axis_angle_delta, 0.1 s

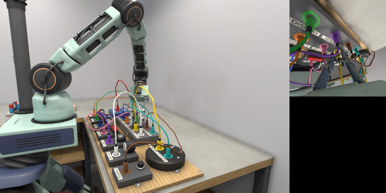R 351 -1 62, -32 -56 -77, 85 -53 3, 27. Base. Camera 86 -690 309, 40 90 -17, 92 -40 1

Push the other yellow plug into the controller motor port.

position: 1.0 1.7 2.3; rotation: 0.48 -0.87 0.04 0.6
base: 0.0 0.0 0.0
